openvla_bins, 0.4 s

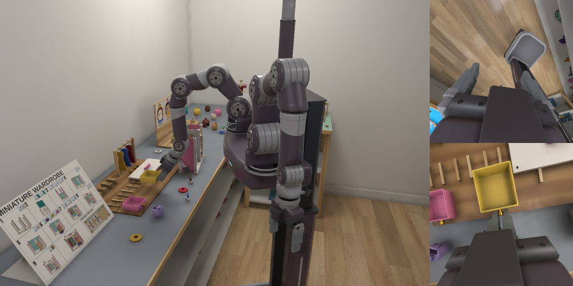R -264 172 1671, -48 75 45, 27 -37 89, 11. L 214 293 1038, 1 92 38, -48 -33 81, 94. Base. Camera 867, -1 -93 -38

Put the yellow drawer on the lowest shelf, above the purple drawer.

128 110 121 128 128 128 1 128 128 128 128 128 128 255 128 128 128
